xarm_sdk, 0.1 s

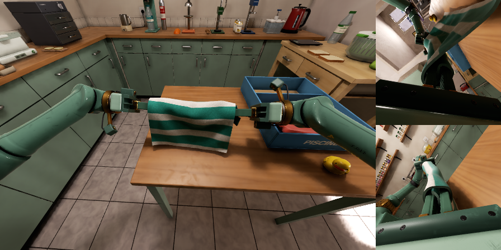R 528 -101 150, 14 98 -16, 74 -21 -64, 9. L 538 109 152, 6 -99 -15, 75 14 -65, 9. Base. Head 3 46. Camera 231 4 396, 70 4 -72, 5 -100 0
right.set_servo_cartesian([527.8, -100.8, 150.3, -103.9, -48.8, 2.2])
right.set_gripper_position(68)
left.set_servo_cartesian([538.2, 109.0, 152.2, -102.7, 48.4, 173.7])
left.set_gripper_position(71)
base.move(0.0, 0.0, 0.0)
head.move(3.0, 45.7)

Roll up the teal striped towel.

right.set_servo_cartesian([518.7, -100.5, 142.5, -105.4, -45.5, 2.3])
right.set_gripper_position(43)
left.set_servo_cartesian([529.8, 108.5, 145.3, -104.0, 45.1, 173.7])
left.set_gripper_position(38)
base.move(-0.2, 0.0, 0.0)
